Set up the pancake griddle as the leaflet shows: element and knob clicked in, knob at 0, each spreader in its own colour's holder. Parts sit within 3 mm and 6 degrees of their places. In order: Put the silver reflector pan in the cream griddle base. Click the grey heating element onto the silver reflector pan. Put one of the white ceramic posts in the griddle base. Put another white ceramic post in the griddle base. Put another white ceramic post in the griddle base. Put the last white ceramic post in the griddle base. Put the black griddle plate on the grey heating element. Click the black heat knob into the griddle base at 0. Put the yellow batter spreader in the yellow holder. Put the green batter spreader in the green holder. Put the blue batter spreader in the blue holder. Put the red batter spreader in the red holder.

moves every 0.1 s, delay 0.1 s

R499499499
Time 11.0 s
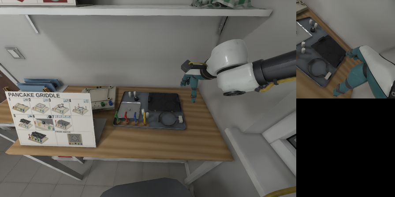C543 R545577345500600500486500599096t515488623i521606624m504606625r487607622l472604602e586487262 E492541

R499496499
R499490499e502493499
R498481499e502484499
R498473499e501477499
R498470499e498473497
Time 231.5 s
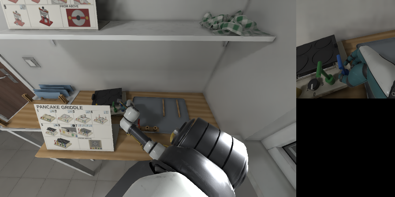C546 R450656380431567527538501593015t516526624i516568626m506544571r490540564l479538557e524634281 E451546

R509488495m500499503
R517482492500498500500l500500501
R522477490500496499500
R522479492500491497500
R516484495500484496500
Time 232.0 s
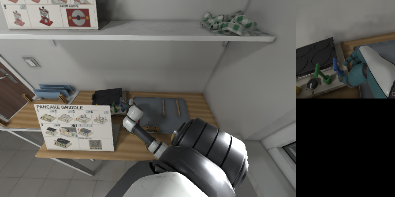C546 R456650377431567526536501593015t516526624i515568626m507543574r490540566l479539559e532634281 E451546

R511488497500479495500
R509489497499476494500
R509490496498476493500
R508491496498476492500
R507491496498475492500
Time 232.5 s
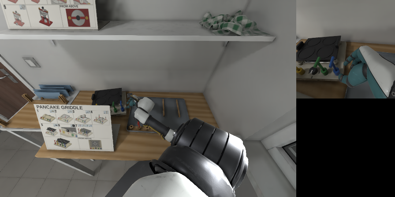C546 R463645374432574501502501600015t516526624i515568626m507543574r490540566l479539559e552626294 E451546

R506492496497475493500
R507493496497475493500
R507494496497476494500
R507494495497476494500
R508494494497476495500
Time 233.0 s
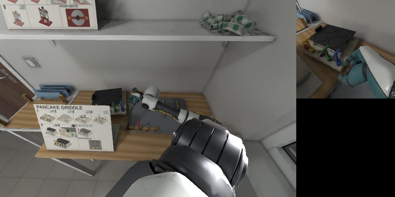C546 R467642371448581472460507592015t516526624i515568626m507543574r490540566l479539559e566608312 E451546

R509494493498475496500
R510494493498474497500
R510495492498474499500
R510495491498475501500
R511496490499475503500
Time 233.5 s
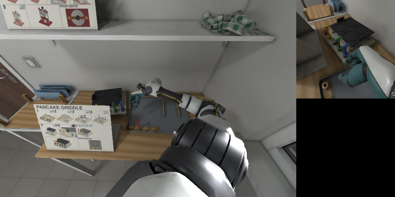C546 R473640367471582451426513566015t516526624i515568626m507543574r490540566l479539559e567596323 E451546

R511497489500475504500
R512500488500475505500
R511502486499476506500
R510504486499477506500
R509504487500480506500
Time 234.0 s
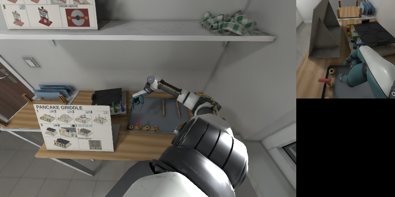C546 R480640361488580441404507528015t516526624i515568626m507543574r490540566l479539559e563596326 E451546

R507508485500484505500
R504515482500491503500
R501517484500496501500
R500509491
hold
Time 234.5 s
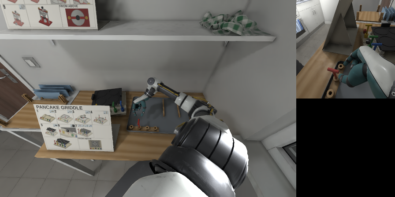C546 R483646354497579439400500506015t516526624i515568626m507543574r490540566l479539559e561600324 E451546

hold
hold
R499507492
R498516485
R498521481
R499520483
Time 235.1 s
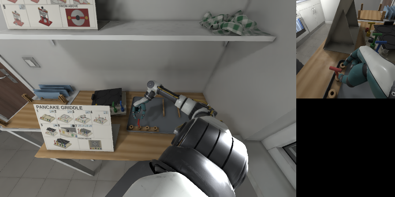C546 R483650351497579439400500505015t516526624i515568626m507543574r490540566l479539559e561602322 E451546

R499516486
R499510490
R499504494
hold
hold
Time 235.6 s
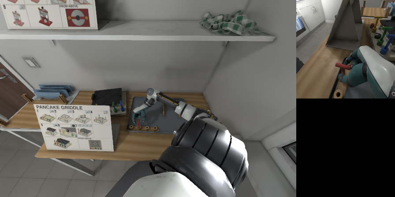C546 R483657345497579439400500505015t516526624i515568626m507543574r490540566l479539559e562606318 E451546

hold
Rt499505500i500494500
hold
Rt500505500i501493500
Rt500504500i501493500
Rt500504500i501493500
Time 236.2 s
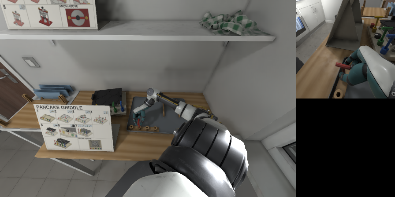C546 R483657345497579439400500505006t515531624i516561626m507543574r490540566l479539559e562606317 E451546

Rt500504500i501493500
Rt500504500i501493499
Rt500502499i500496498
Rt501507498i501492497m500500499r500500499l500501499
Rt501512496i502489496m500500497r500500497l501500498
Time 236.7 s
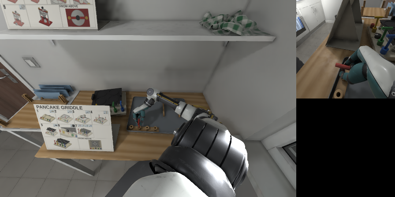C546 R483657345497579439400500505001t515533625i516555626m507543574r490540566l479539559e562606318 E451546

Rt501514495i502487495l501501497
Ri502487495m500500497r500500497
Rt502513496m500500497r500500497l501500497
Rm500500497r500500497l500500498
Rm500500497r500500497l500500498
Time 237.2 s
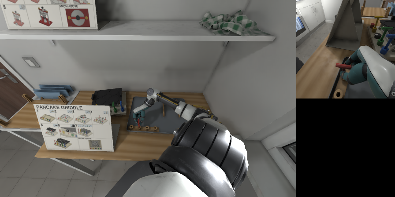C546 R483657345497579439400500505000t514535624i516554626m507543569r490540561l479539555e562606318 E451546

Rm500500497r500500497l500500498
hold
Rm500500497r500501498l500501498
R499494499
R499488499
R499482499m500501498r499501499l500501499
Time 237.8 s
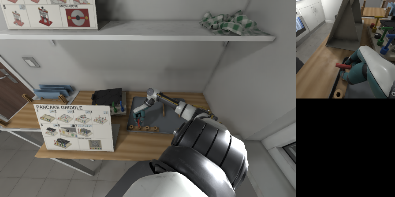C546 R483657345497579439400500505000t514535624i516554626m507544565r491541557l479540552e562606318 E451546

R500478500
R504474505
R509472511r500502499l500501500
R517475520500499500500
R523479526
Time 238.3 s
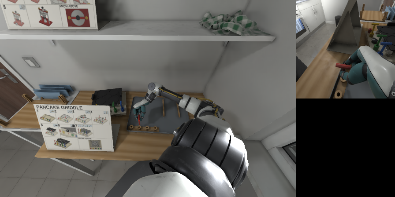C546 R484646347497579439400500505000t514535624i516554626m507545563r490542556l478542551e567596323 E451546

R524484526
R521487523501500500500
R518490519501501500500
R514493514
R508496508
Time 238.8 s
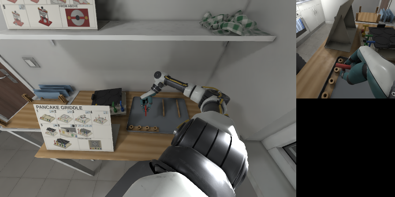C546 R495639359497580440400500505000t514535624i516554626m507545563r490543556l478542551e569585328 E451546

hold
hold
R499498499
hold
B500501505
B498502517
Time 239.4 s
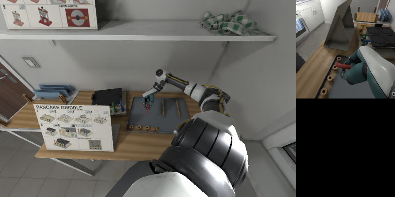C546 R497638362497580440400500506000t514535624i516554626m507545563r490543556l478542551e569585329 E451546

B497503528
B497504530
B498503519
Rt503513496 B502501512
B509500518
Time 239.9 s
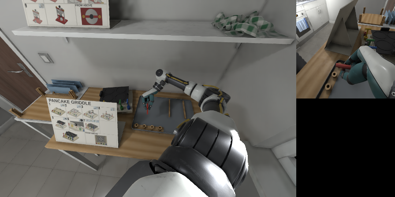C546 R497638362497580440400500505000t514535624i516554626m507545563r490543556l478542551e569585329 E451546

B517501533
B524503548
B530504559
B534504567
B536504570
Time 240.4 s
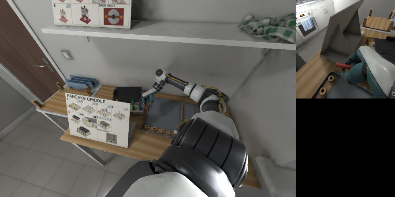C546 R496638362496580440400499506000t515535624i516554626m507545563r490543556l478542551e567586329 E451546

B535505570
B533505565
B529504557
B522502545
B515501531
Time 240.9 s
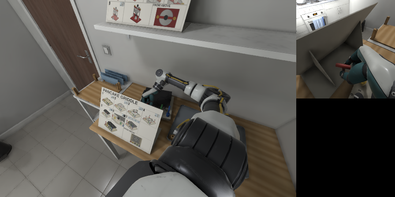C546 R498638361497580440400500505000t515535624i516554626m507545563r490543556l478542551e570585328 E451546

B508501515
hold
hold
hold
hold
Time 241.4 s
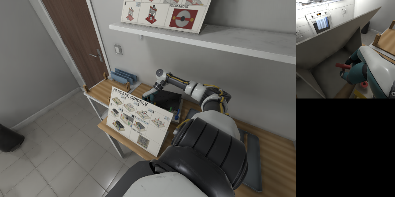C546 R498638362497580440400500505000t515535624i516554626m507545563r490543556l478542551e570584329 E451546

hold
R499498506500504500500
R499496513500508500500
R500494520500512500500
R499493524500515500500
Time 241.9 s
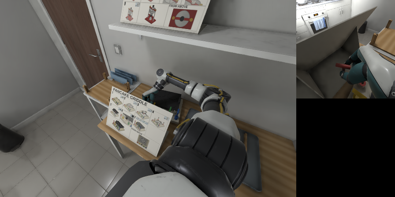C546 R497638364493580440401500511000t515535624i516554626m507545563r490543556l478542551e570584329 E451546

R499495527500517500500
R499497529500518500500
R499502527501516500500
R499508522501514500500
R499514511
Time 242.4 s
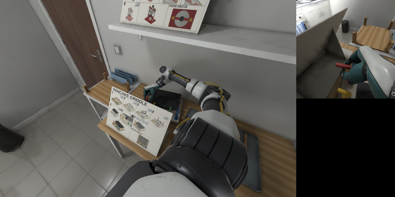C546 R496636379477580444407500538000t515535624i516554626m507545563r490543556l478542551e569583330 E451546

R499517502
R499512498
hold
hold
hold
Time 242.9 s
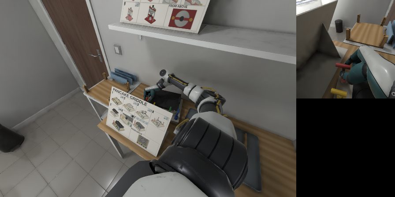C546 R496643382473580446410500544000t515535624i516554626m507545563r490543556l478542551e566588329 E451546

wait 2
R499500498500498500500
R499501498500496500500
R499503498
R499504498
R500505498500499500500
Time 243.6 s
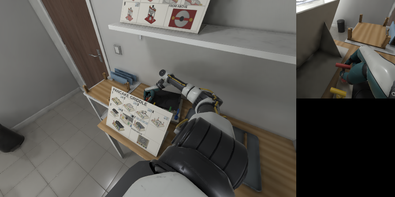C546 R496644382475580445409500541000t515535624i516554626m507545563r490543556l478542551e564590329 E451546

R500504498
R499504499
R499504499
R499504499
R500504498
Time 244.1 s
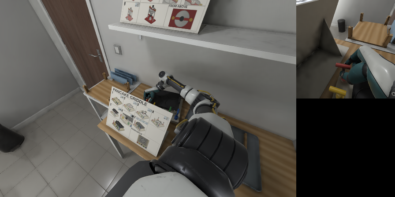C546 R496647381475580445408499540000t515535624i516554626m507545563r490543556l478542551e562593328 E451546

R500504498
R500504499
R499504499
R499504499
R499504499
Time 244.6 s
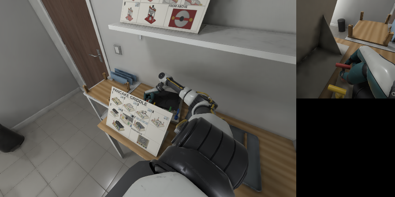C546 R496650381475580445408499540000t515535624i516554626m507545563r490543556l478542551e561595328 E451546

R500503499
R500501498
hold
hold
hold
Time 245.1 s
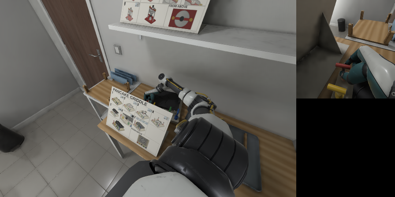C546 R496652381475580445408499540000t515535624i516554626m507545563r490543556l478542551e560596328 E451546

Rt501507498i501494498
Rt501500500i500499500
Rt500498500i500502500
Rt500496500i500504500
Rt500490500i499513499m500500502r500499502l500499501
Rt500489500i499514499m500497504r500498505l501498505
Rt500495500i499510500m500499507r500499504l500499503
Ri500503500m500500504r500497504l501498505
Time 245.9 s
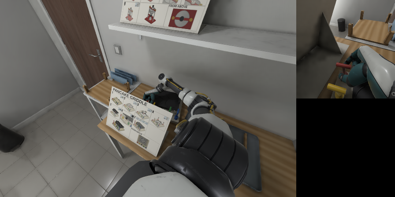C546 R496652381475580445408499540014t515525624i515566625m507544565r490542558l478541553e560596328 E451546

R501494502m500501506r500498504l501499504
R503486507i500499500m500500502
R506475512m500500502r500500502l500500502
R508467516m499500502r500500502
R508459518l500500501
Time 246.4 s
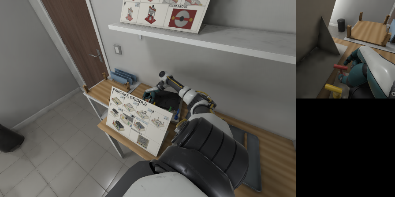C546 R497647384475580445408499540017t515524624i515569625m507543571r490540564l479539558e559593330 E451546

R507452517499499499500m500500502
R506449514
R505452510500500500500
R504460507
R504467505
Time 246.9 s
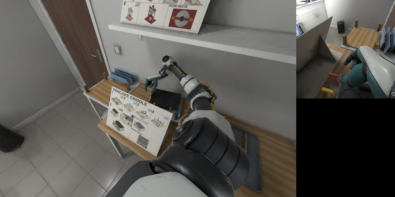C546 R501625393476580444408500539016t515524624i515569625m507543574r490540565l479539559e559584335 E451546

R502478503
R500489500
hold
hold
hold
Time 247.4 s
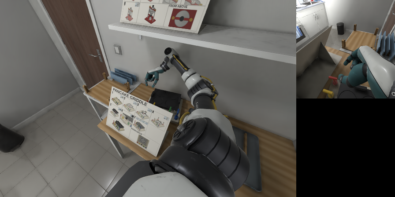C546 R502616395476580444408500540016t515524624i515569625m507543574r490540565l479539559e558580337 E451546

R500498498
hold
hold
R499498497
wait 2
R500498498
hold
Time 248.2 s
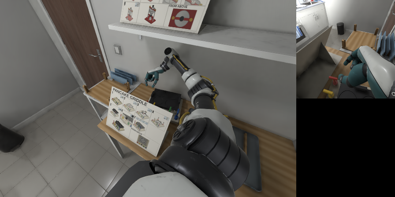C546 R502616395476580444408500540016t515524624i515569625m507543574r490540565l479539559e559580337 E451546

hold
hold
hold
hold
hold
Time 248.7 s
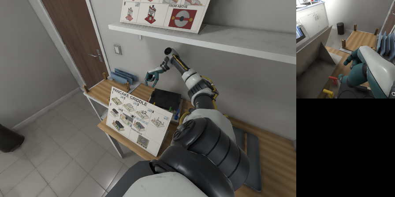C546 R502616395476580444408500540016t515524624i515569625m507543574r490540565l479539559e559580337 E451546

done
